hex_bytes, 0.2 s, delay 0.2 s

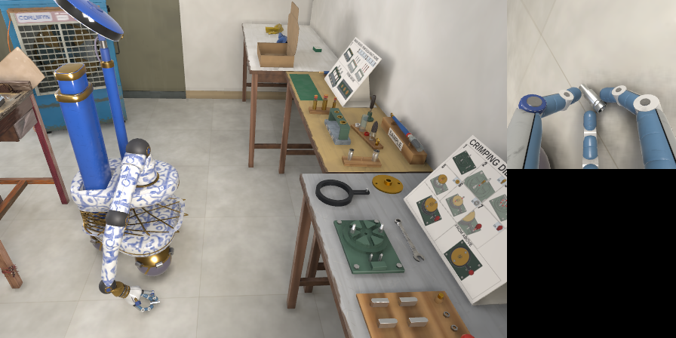R -443 1553 1046, 68 71 17, -69 71 -17, 29, tips 0 -24 147, 19 10 145, -21 9 146. Base. Camera 1572, 2 57 82, 100 -4 0

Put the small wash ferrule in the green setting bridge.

800800800800800800D448008407FF7BD7C27F682E7D7801800800800
